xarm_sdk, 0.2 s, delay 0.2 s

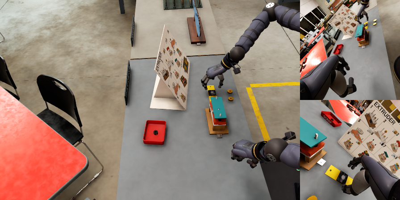R 518 -187 898, 0 0 -100, 97 25 0, 58, tips 15 10 124, 24 83 125, 6 83 125, -10 41 66, -22 39 59. L 361 324 1000, 0 0 -100, -76 65 0, 13, tips 17 -27 106, 17 -68 108, 7 -43 74, -10 -40 66, -21 -39 59. Base. Camera 488 973 1923, 23 -68 -70, -96 -25 -7
right.set_servo_cartesian([517.8, -187.5, 898.4, 179.8, 0.2, 104.4])
right.set_gripper_position(513)
right.move_thumb(14.8, 10.2, 124.3)
right.move_index(23.7, 82.9, 125.5)
right.move_middle(6.4, 83.2, 125.3)
right.move_ring(-10.0, 40.6, 65.6)
right.move_little(-21.6, 38.9, 59.3)
left.set_servo_cartesian([360.5, 324.3, 999.9, 180.0, 0.1, -130.7])
left.set_gripper_position(118)
left.move_thumb(17.5, -27.1, 105.9)
left.move_index(17.1, -67.5, 107.8)
left.move_middle(6.6, -43.3, 74.4)
left.move_ring(-9.9, -39.9, 66.0)
left.move_little(-21.3, -38.7, 59.3)
base.move(0.0, 0.0, 0.0)

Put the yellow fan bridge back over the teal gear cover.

right.set_servo_cartesian([517.2, -187.9, 888.0, 179.8, 0.1, 104.4])
right.set_gripper_position(485)
right.move_thumb(14.8, 14.2, 124.3)
right.move_index(23.7, 81.4, 125.5)
right.move_middle(6.4, 81.2, 125.3)
right.move_ring(-10.1, 40.6, 65.7)
right.move_little(-21.2, 39.4, 58.9)
left.set_servo_cartesian([360.5, 324.4, 999.7, 180.0, 0.0, -130.7])
left.move_thumb(18.0, -27.0, 106.5)
left.move_index(17.7, -67.7, 107.6)
left.move_middle(6.6, -43.3, 74.6)
left.move_ring(-9.9, -40.0, 65.8)
left.move_little(-21.1, -38.6, 59.2)
base.move(-0.1, 0.0, 0.0)
